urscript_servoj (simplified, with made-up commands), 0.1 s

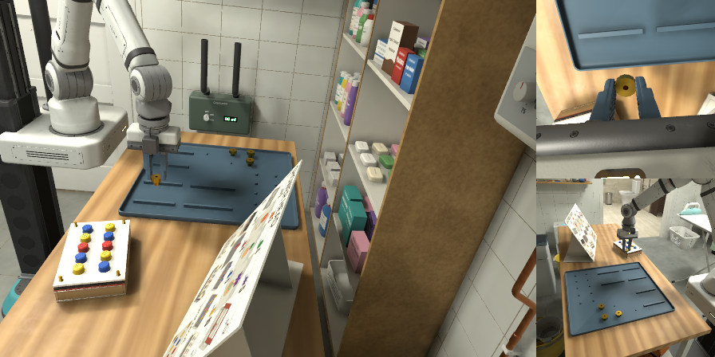R joints 47 26 103 0 50 -138, 417 -378 125, 0 0 -100, 100 1 0, 23. Torso joints 485. Base. Camera 643 -1196 614, 4 86 -50, 99 1 10
servoj([0.8162, 0.4605, 1.8061, 0.0053, 0.8756, -2.4044])
rq_move(202)
set_torso([0.485])
set_base([0.000, 0.000, 0.0000])

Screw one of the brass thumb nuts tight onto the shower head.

servoj([0.9116, 0.5017, 1.7297, -0.0052, 0.9075, -2.6938])
rq_move(211)
